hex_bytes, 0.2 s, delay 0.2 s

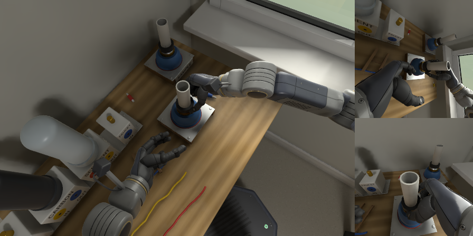R -18 539 289, -51 82 -27, -47 0 88, 33, tips 12 14 124, 15 79 126, 7 45 63, -10 43 56, -22 42 51. L -55 494 143, 82 20 54, 53 -64 -56, 72, tips 15 -3 124, 24 -90 125, 6 -90 125, -10 -40 66, -21 -39 60. Base. Camera 654, -8 91 40, 100 9 0

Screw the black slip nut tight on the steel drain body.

7FD8017FC74A8118F9D1781B8058018008008008008008008008008008008008008008008008008008003D6800800800800800800800800800800800800800800800800800800
